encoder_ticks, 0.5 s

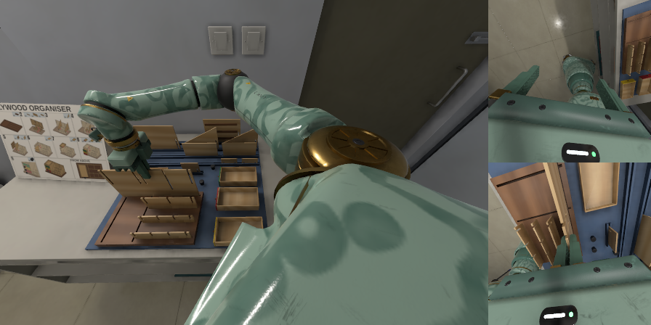R joints 96 40 -91 91 -125 106 -12, 530 -215 157, 1 0 -100, 49 -87 1, 4. L joints 142 48 -110 112 160 -113 97, 402 219 361, 0 0 -100, 0 -100 0, 110. Torso joints 326. Base. Head -62 46. Camera 109 -71 543, 33 -61 -72, -88 -48 0
3138,2503,1010,3084,621,3255,1916,4,3667,2592,793,3325,3863,758,3153,110,326,0,0,2048,1347,2569

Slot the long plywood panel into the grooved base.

3141,2509,1006,3081,624,3260,1905,0,3667,2591,793,3325,3863,758,3153,110,326,0,0,2048,1347,2569
